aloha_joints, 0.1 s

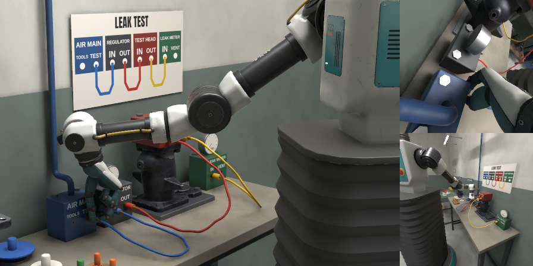R joints 46 9 36 1 -100 142, 518 -347 853, 25 26 -93, -84 -43 -34, 6, tips 9 37 124, 24 57 126, 5 58 126, -10 43 56, -22 42 51. Torso joints 452. Base. Camera 547 1183 1411, -18 -96 -22, -98 18 1
[0.794, 0.162, 0.636, 0.019, -1.740, 2.477, 0.06, 0.009, 0.037, 0.124, 0.024, 0.057, 0.126, 0.005, 0.058, 0.126, -0.010, 0.043, 0.056, -0.022, 0.042, 0.051, 0.452, 0.000, 0.000, 0.000]

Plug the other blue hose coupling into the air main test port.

[0.826, 0.174, 0.590, 0.004, -1.699, 2.468, 0.00, 0.022, 0.084, 0.094, 0.018, 0.030, 0.113, 0.005, 0.033, 0.111, -0.010, 0.043, 0.056, -0.021, 0.042, 0.051, 0.452, 0.000, 0.000, 0.000]
